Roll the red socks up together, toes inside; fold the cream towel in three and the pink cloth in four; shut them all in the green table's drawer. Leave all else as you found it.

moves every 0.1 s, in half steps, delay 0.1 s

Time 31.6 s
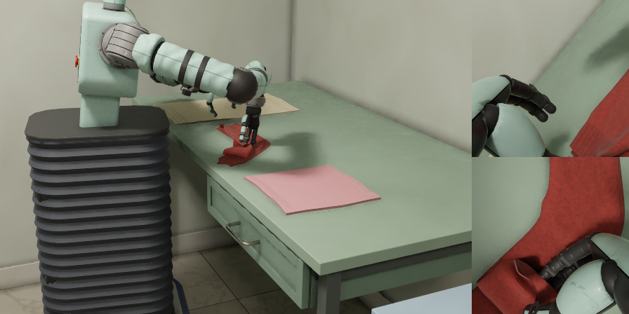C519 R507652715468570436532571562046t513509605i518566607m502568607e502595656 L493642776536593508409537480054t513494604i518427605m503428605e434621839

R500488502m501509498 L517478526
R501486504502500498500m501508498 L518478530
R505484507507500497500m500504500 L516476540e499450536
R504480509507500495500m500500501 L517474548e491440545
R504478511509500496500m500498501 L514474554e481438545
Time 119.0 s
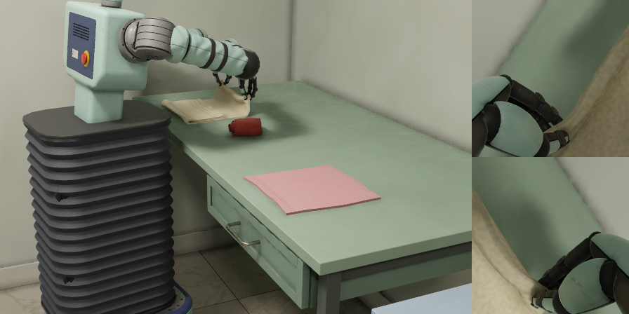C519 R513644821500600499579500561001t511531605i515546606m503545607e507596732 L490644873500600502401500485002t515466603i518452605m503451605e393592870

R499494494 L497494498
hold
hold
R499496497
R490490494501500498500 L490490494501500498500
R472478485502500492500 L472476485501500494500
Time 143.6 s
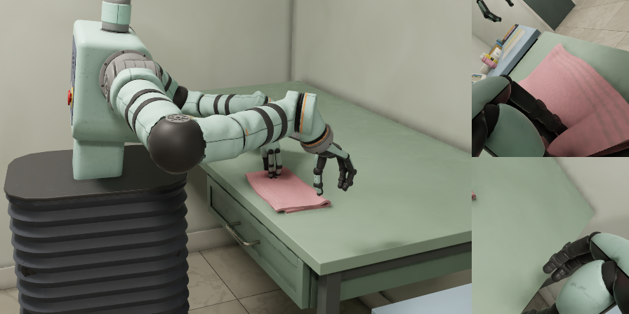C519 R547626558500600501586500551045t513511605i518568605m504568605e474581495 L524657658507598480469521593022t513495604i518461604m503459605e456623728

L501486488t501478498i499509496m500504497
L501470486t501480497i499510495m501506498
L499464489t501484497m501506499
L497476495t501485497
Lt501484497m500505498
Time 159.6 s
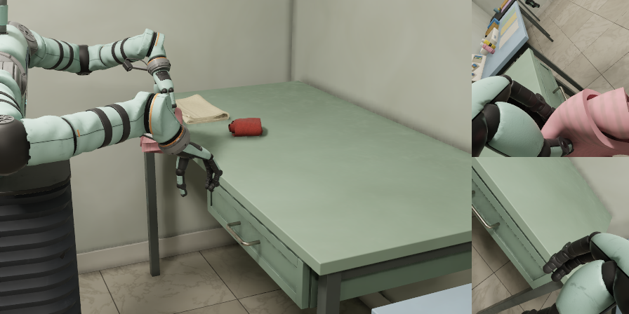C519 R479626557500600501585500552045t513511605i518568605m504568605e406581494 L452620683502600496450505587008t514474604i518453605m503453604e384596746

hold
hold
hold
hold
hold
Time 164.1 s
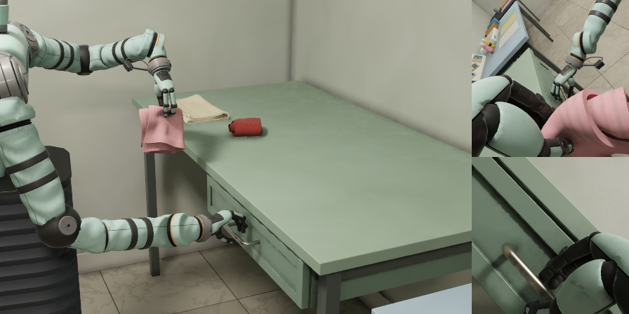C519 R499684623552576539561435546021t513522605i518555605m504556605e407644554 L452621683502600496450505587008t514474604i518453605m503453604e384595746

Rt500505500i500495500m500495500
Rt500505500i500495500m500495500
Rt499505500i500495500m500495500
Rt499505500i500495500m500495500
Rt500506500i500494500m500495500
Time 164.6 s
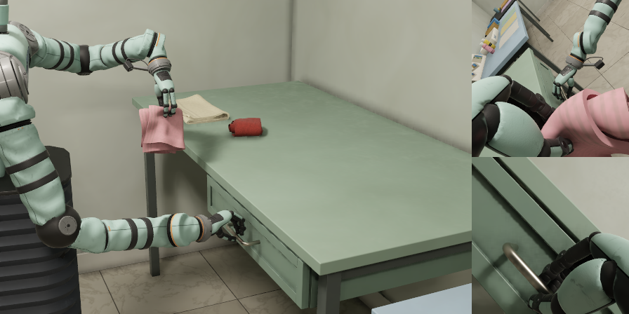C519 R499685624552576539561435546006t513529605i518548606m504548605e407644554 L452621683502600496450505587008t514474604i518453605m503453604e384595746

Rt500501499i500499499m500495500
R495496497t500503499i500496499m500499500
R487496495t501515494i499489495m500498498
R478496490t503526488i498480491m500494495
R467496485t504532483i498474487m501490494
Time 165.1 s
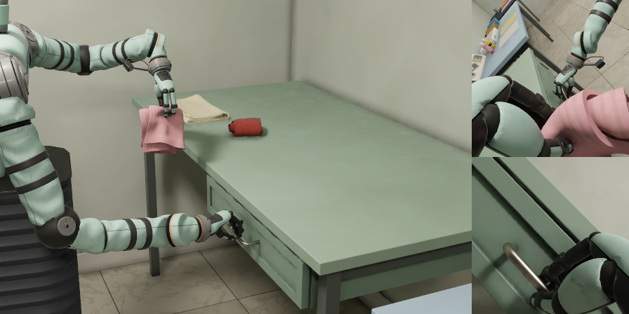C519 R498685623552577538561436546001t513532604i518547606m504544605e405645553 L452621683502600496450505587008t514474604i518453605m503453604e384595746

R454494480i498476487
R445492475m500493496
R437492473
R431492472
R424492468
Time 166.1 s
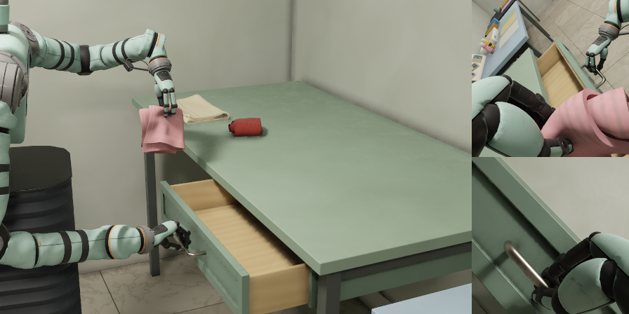C519 R464685609552577538561436546000t514534604i517544605m504541603e372645539 L452621683502600496450505587008t514474604i518453605m503453604e383595746

R415492461
R417492464
R420492465
R426492466
R435492471
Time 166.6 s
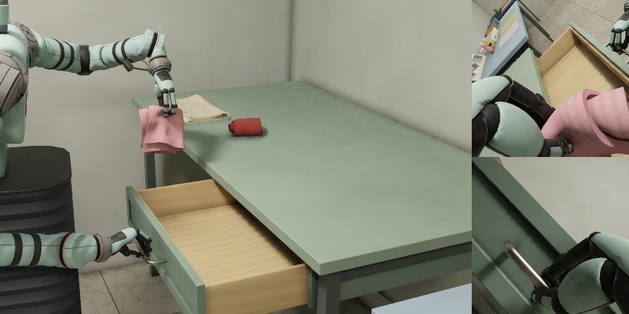C519 R439685599552577538561436546000t514533604i517544605m503541603e348635532 L452621683502600496450505587008t514474604i518453605m503453604e384595746

R443492473
R452492477t501530483m501496497
R461492482
R473492485
R484492490
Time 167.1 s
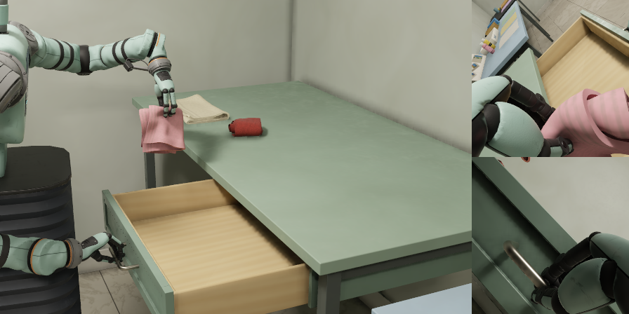C519 R427685594552576538561436546000t514533604i517544605m504541603e338629530 L452621683502600496450505587008t514474604i518453605m503453604e384595746

R491492494
hold
hold
hold
L512500476
L527504451500498500500
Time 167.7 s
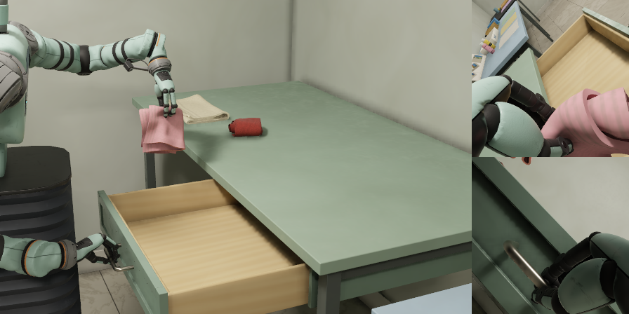C519 R425685593552576538561436546000t514534604i517544605m504541603e338629530 L453621683502600496450505587008t514474604i518453605m503453604e386596745

L543506433
Rt501530483m500497498 L552508421501498498500
L554510413501496498500
L554510413
L553514415501498498500
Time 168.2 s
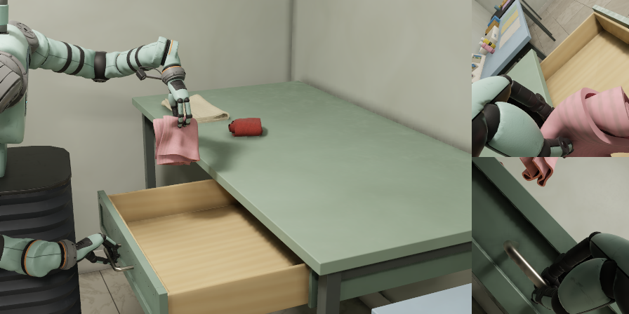C519 R425685593552577538561436546000t514534604i517544605m504541603e338629530 L466624663502600496448504586008t513474604i518453605m503453604e404599730

L550524418501496498500e553522425
L541546432
L530570450
L515586473
L503594488
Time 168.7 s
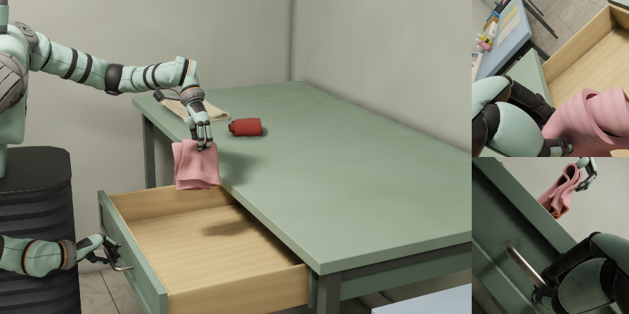C519 R425685593552576538561436546000t514534604i517544605m504541603e338629530 L478638645501600496447504585008t513474604i518453605m503453604e412608714

Rt500530483i498477487 L497598497m501505498
L496598501
L494592507502498499500
L492584514506500502500
L487572526509500504500
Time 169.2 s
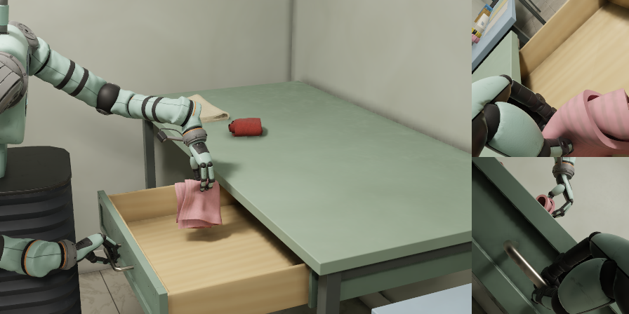C519 R425685593552576538561436546000t514534604i518544605m504541603e338629530 L478664645502600497447503585008t513474604i518453605m504453604e406619709

L482560537511500505500
L481546542513500505500
L479538542513500507500
L481534541513500507500
Rt499530483m500498499 L481530541511500507500
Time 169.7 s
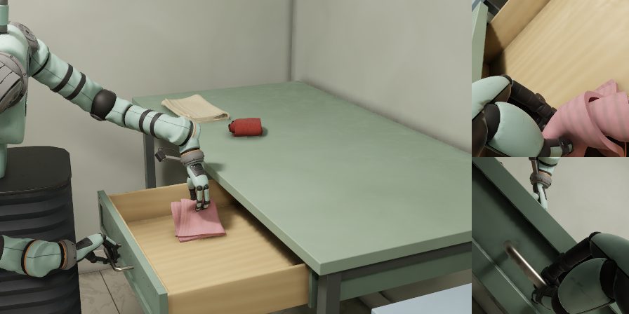C519 R425685593552576538561436546000t514534604i518544605m504541603e338629530 L473680656495600507447491585008t513474604i518454605m504453604e403622711

L481526541511500507500
L482524539511500507500
L484518531509500504500
L488512522507500504500
L493506511
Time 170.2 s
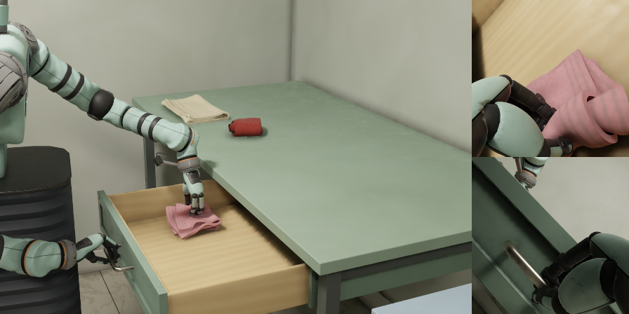C519 R425685593552576538561436546000t513534604i518544605m504541603e338629530 L469687666490598516448482583008t513474604i518454605m504453604e401622713

L497500503
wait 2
Rt499523489i498482491m500498499 Lm500504499
R497490495t499508497i499494498m500499500 L498496501t500493498i499500500m499495501
R497488495t500499500i500501500m500501500 L497494503t499513501i499480502m499483502
R497488495t500499500m500501500 L495494503t499526500i499472501m500472501
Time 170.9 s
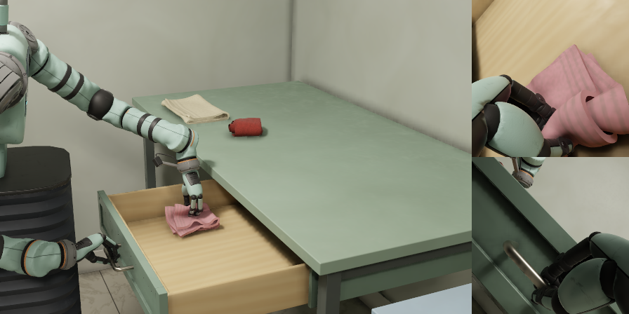C519 R425685593552576539561435546000t514532604i518546606m504542604e338628530 L468688668489598517448480583011t513475605i518452605m503451605e401622714

R495490495t499500499i500501499m500502499 L495496503t500528500i500469499m500470500
R495492495t499501499i500502499m500502499 L495496503t500519499i500474497m501476498
R495494497t499498499i500506500m500506500 L498496501t500507499i500481496m501482497
R497494497t499492499i500512499m500512500 L498496501i500488496m501489497
R496494499t499484499i500517499m500518500 L498494501
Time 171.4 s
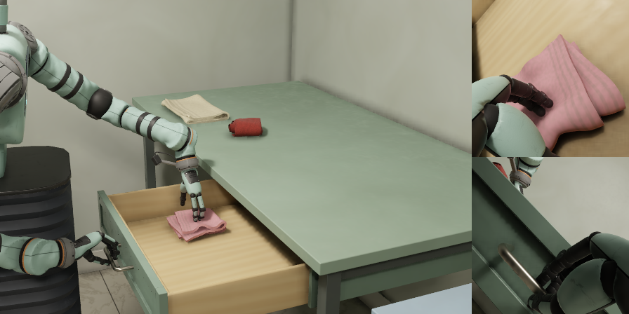C519 R424683592552576539561435546010t513527604i518551605m503548604e337627529 L468687668489598517448480583076t513502605i518414604m504414604e400622715

Rt499482500i500517500m500519501 L498494501i500498499m500498500
R498496499t500482500i500516500m500519501 L498492501i499502501m500501501
R497492497t500483500i500516500m500518500 L498490501i499504502m500503502
R491486494t501484500i500517500m500518500 L497480503i500507502m500504501
R487480493t500486499i500514499m500518499 L497464505i500507502m500506501
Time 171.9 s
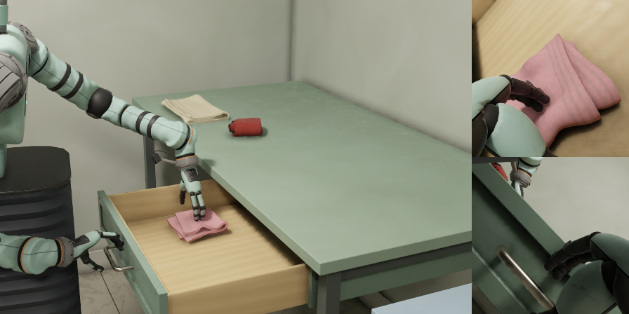C519 R424682591552576539561435546062t513501604i518577605m503575605e336626528 L467685669489598517448480583077t513502604i517413604m504413604e400621716

R484468490m500517499 L499446504m499505501
R484456490i500503499m500514498 L501432502i500503501m499504501
R487448495m500507499 L510418501
R494440500m500499501 L518404501m500501500
R502436507m500495501 L518398501
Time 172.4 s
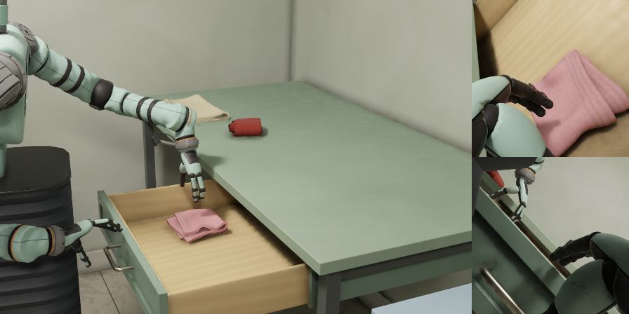C519 R420671589552577538561436546080t512490603i518588604m503595604e331619524 L469668669490598517448480583070t513502604i517419605m503419605e403612722

R512438511500500500500m500494501 L513398505498496499500
R538442520497500503500 L494408530497484497500
R566446532494500507500 L472420551497472495500
R579452537494500509500 L461430562497466495500
R585456537493500511500e623562489 L456436565495464495500
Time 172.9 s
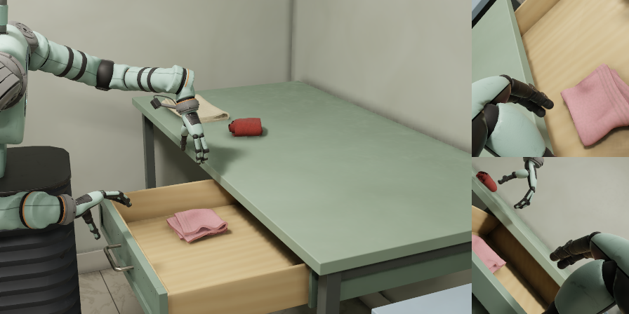C519 R431656595548580536564440548080t512490603i518589604m503589605e345626520 L468643677491599514436483575070t513502604i517419605m503419605e399600735

R587456537488498513500e649556494 L457450563495462495500
R587454537483496518500e668548507 L458464559495462495500e433480549
R586452535482494522500 L458472559496460493500e433482542
R584452534480494522500 L460476560496460493500e432478538
R585450537480494522500 L460476560495462495500
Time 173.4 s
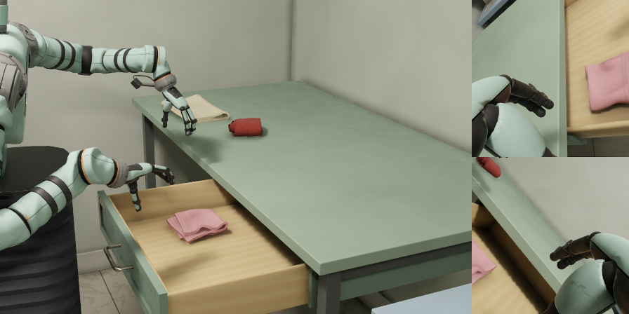C519 R453646604535590528570455556080t512490603i518589604m503589605e381636520 L457633692493599507414490550070t513502604i517419605m503419605e384595747

R585450537479494524500 L458476557495460495500
R585450537479494524500 L456476557496460493500
R582450536482494520500 L459476555496462493500
R567458530485496517500 L467480545497470495500
R546468520489498512500 L475486531499478498500
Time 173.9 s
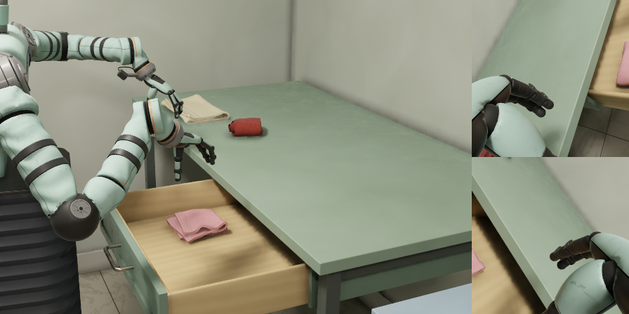C519 R478633615512599510573485566080t512490603i518589604m503589605e429625536 L446627710499600501401499512070t513502604i517419605m503419605e361583755

R523482508495498505500 L486492515
R506492502 L495494503500496500500
hold
R499498498
hold
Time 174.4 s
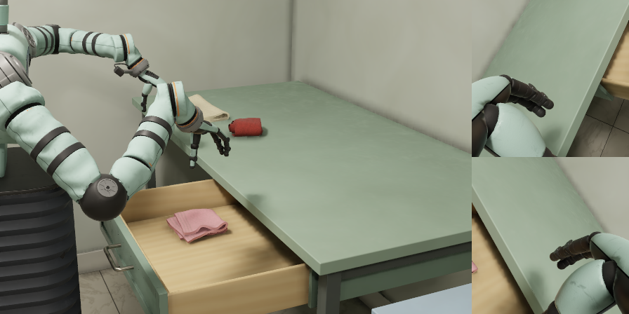C519 R483630617508599507573490568080t512490603i518589604m503589605e434622539 L444625713500600500400500504070t513502604i517419605m503419605e359581756

hold
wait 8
B500501500
B501507502
B502518504
B504531507
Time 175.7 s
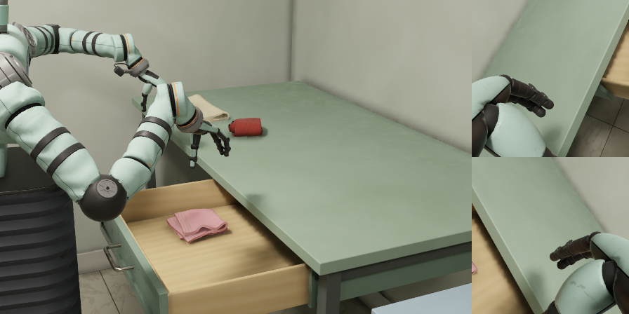C519 R483631618508599507573489568080t512490603i518589604m503589605e433622543 L443625714500600501400500504070t513502604i517419605m503419605e358581760

B506542509
B507550511
B507557513
B508561514
B508562514
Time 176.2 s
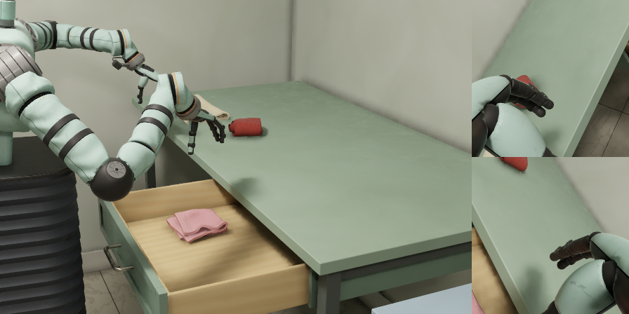C519 R480631647507599507570490570080t512490603i518589604m503589605e433622567 L437626741500600500400500500070t513502604i517419605m503419605e350581781

B508561514
B508558513
B507552512
B506544510
B504534507
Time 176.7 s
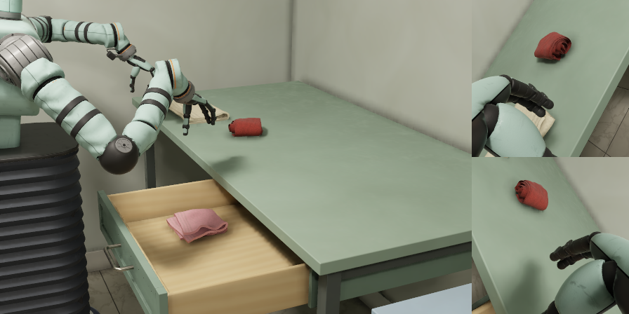C519 R473630689507600507566490574080t512490603i518589604m503589605e431622609 L425626781500600500400500495070t513502604i517419605m503419605e336581818

B503521505
B502509503
B506506501
B517510502
B529518504
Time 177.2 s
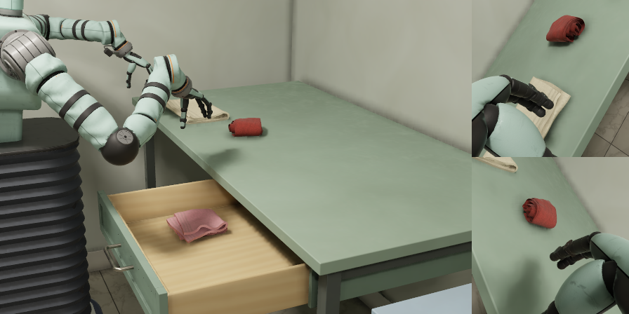C519 R472630698507599508565489575080t512490603i518589604m503589605e433622618 L423625790500600501400500494070t513502604i517419605m503419605e336581826

B539525505
B546529506
B548530506
B545529506
B540525505
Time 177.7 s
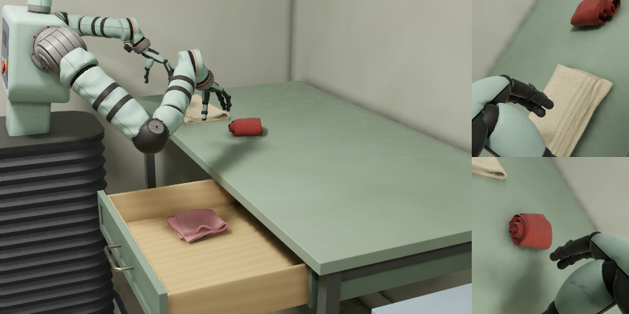C519 R489631725506600507564490576080t512490603i518589604m503589605e451622643 L438626816499600500400499491070t513502604i517419605m503419605e349581849

B530519504
B518511503
hold
hold
hold
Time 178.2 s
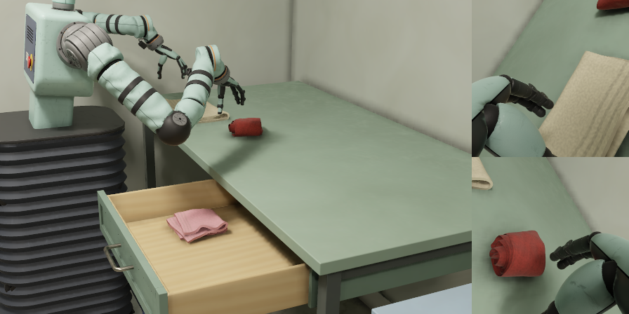C519 R496631737507600507563490577080t512490603i518589604m503589605e458622652 L444626827500600500400500490070t513502604i517419605m503419605e354581857

hold
hold
hold
hold
hold
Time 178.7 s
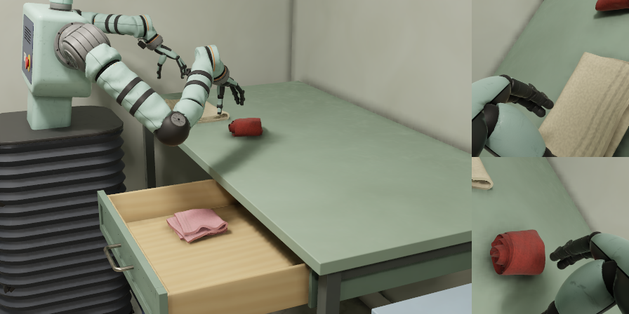C519 R496631737507600508563490577080t512490603i518589604m503589605e458622652 L444626826500600500400500490070t513502604i517419605m503419605e354581857

hold
hold
hold
hold
hold
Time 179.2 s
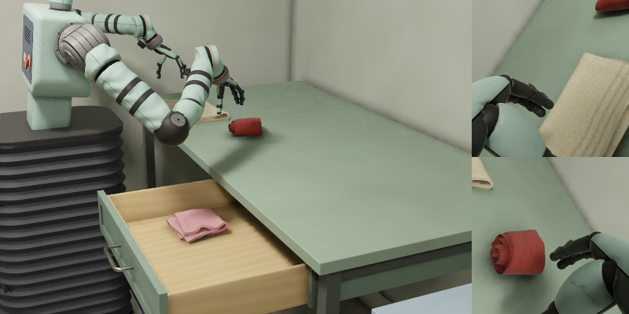C519 R496631736507599508563490577080t512490603i518589604m503589605e458622652 L444626826500600500400500490070t513502604i517419605m503419605e354581857

hold
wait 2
R505496504505488498500
R511494511510476498500
R513494514514466497500
R516494518519460495500
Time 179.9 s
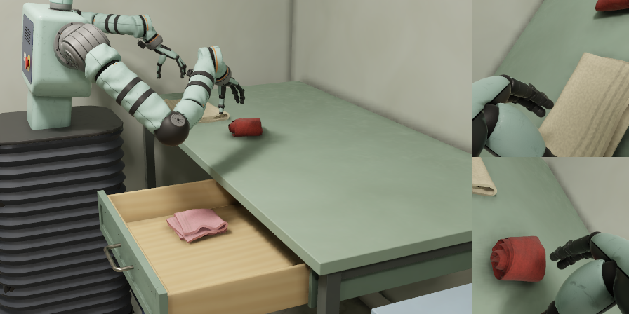C519 R497630738507599512555487582080t512490603i518589604m503589605e458622652 L444626826500600500400500490070t513502604i517419605m503419605e354581857

R519494521520458493500
R519494521520458493500
R517496520519456495500e506502526
R518496519519456495500e509502534
R518500519520456493500
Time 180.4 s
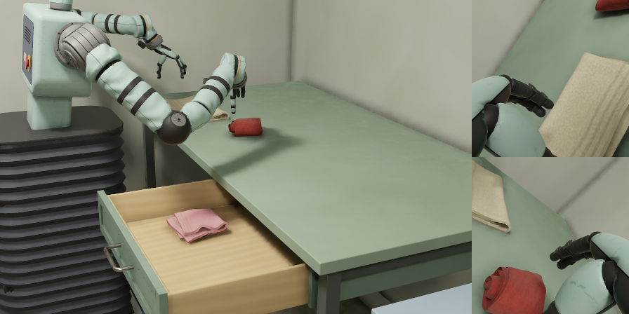C519 R503629745501594533514467593080t512490603i518589604m503589605e460622657 L444625826500600500400500490070t513502604i517419605m503419605e354581857

R520506519518460494500
R526524531512474496500
R532542542508488497500
R528546538
R520538526499500497500
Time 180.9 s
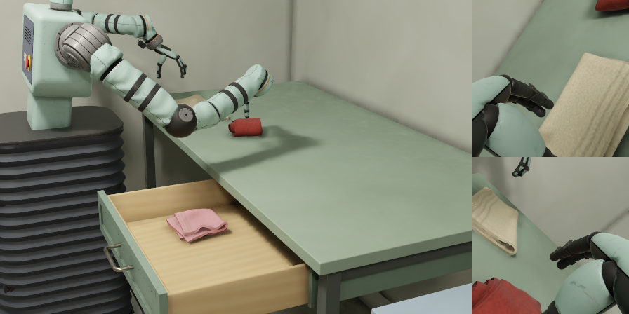C519 R510636754494589544489455589080t512490603i518589604m503589605e463621671 L444626826500600500400500490070t513502604i517419605m503419605e354581857

R508520512
hold
R499498497
R499498497500500500500
hold
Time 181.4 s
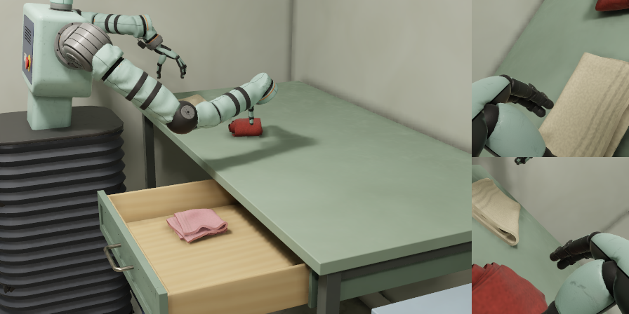C519 R512641757495590544489456589080t512490603i518589604m503589605e463621674 L444625826500600500400500490070t513502604i517419605m503419605e354581857

hold
hold
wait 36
R499530497t500505501i500496501m500498500
R499564497t500509501i500491501m500493500
R498562499m500489500
